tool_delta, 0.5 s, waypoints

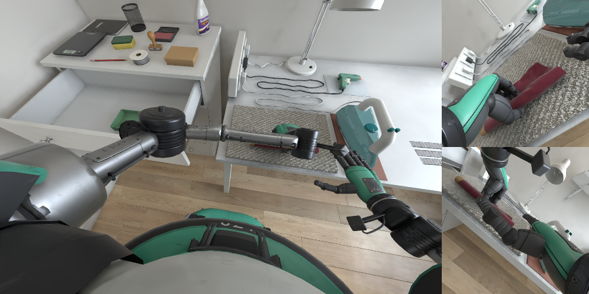R 370 494 157, -1 93 38, -3 -38 92, 94, tips 118 39 41, 26 144 97, 4 153 102, -18 145 97, -40 123 85. L 233 499 285, 0 100 4, -24 4 -97, 25, tips 16 -23 125, 21 -63 126, 4 -62 126, -12 -62 122, -29 -59 110. Base. Camera 533, -2 87 49, 100 2 0

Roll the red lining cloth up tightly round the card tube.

R500500500500500500499t500500500i500499501m500499500r500500500l500500500 L500500500500500500520t499506500i500487499m500486499r500486500l501481499 B500500500
